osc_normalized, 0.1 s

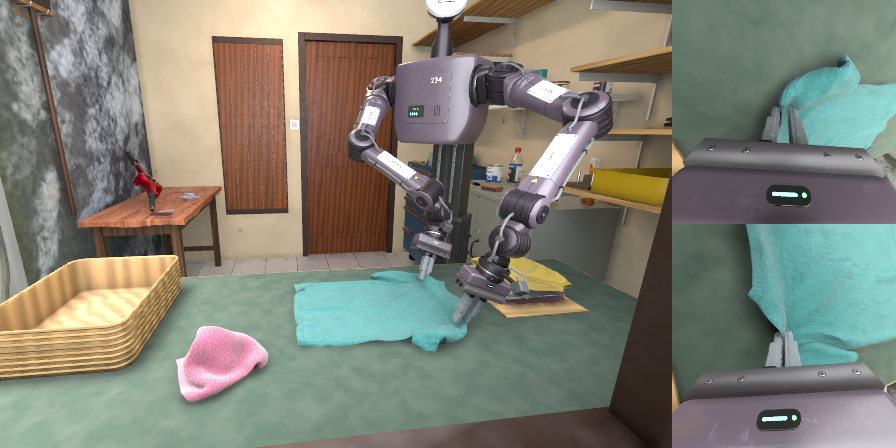R 349 154 27, 54 9 -83, 67 -64 37, 2. L 500 337 29, 23 -32 -92, 73 -57 38, 12. Base. Camera 1224 608 453, -71 -66 -27, -68 73 0

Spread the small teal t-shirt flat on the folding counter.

[0.000, 0.000, 0.000, 0.000, 0.000, 0.000, 0.63, 0.000, 0.000, 0.000, 0.000, 0.000, 0.000, 0.61, 0.000, 0.000, 0.000]
